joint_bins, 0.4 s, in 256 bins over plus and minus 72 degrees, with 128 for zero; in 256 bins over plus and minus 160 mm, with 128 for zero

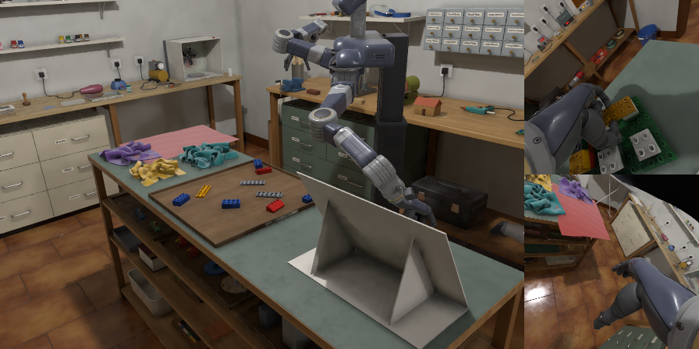R joints 16 112 76 100 -79 -116 -110, 303 -500 310, 0 0 -100, 100 0 0, 96, tips 15 -12 123, 21 106 124, 4 106 125, -13 107 122, -28 104 102. L joints 77 75 88 38 -116 -74 98, -99 737 35, -3 12 -99, 92 39 2, 15, tips 17 -26 106, 19 -65 105, 7 -45 63, -10 -43 56, -22 -41 51. Torso joints 613. Base. Camera 171 1853 707, 14 -91 -39, -99 -13 -5

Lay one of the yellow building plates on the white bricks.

128 128 128 128 128 128 128 255 128 128 128 128 128 128 128 128 128 128 128 128 128 128 128 127 129 128 131 128 128 126 0 127 131 129 127 124 130 128 128 128 128 128 128 128 128 128 128 128 128 128
